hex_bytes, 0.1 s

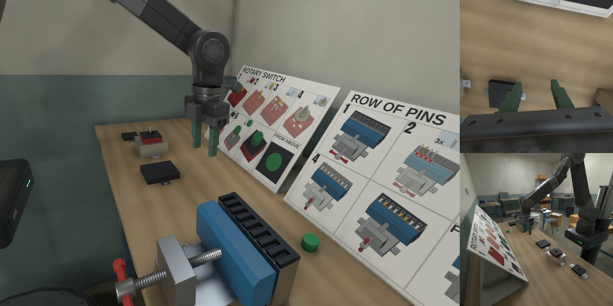R -43 249 560, 0 100 0, 71 0 -70, 50. Camera 351, 3 42 91, 100 -8 0

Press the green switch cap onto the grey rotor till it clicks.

80B9288148008008008B6
